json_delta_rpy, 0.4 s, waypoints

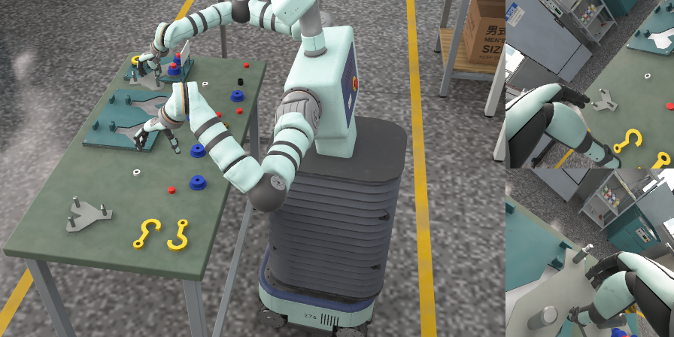R 675 -119 923, -1 0 -100, 97 -23 -1, 44, tips 12 9 104, 18 67 105, 3 62 105. L 393 429 1087, 0 0 -100, -100 0 0, 81, tips 13 10 103, 18 -89 104, 3 -89 105. Base. Camera -159 1465 2022, 21 -72 -66, -96 -26 -2

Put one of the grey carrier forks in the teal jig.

{"right": {"position": {"x": 6.4, "y": 11.8, "z": -52.5}, "rotation": {"roll": 0.1, "pitch": -0.2, "yaw": -9.6}, "grip": 0.36, "thumb": {"thumb_x": 1.6, "thumb_y": 19.2, "thumb_z": -2.9}, "index": {"index_x": -0.5, "index_y": -12.6, "index_z": -1.9}, "middle": {"middle_x": 0.3, "middle_y": -7.8, "middle_z": -1.9}}, "left": {"position": {"x": -0.5, "y": -1.4, "z": 0.8}}, "base": {"forward": -0.1, "left": -0.1, "turn_left": 0.0}}
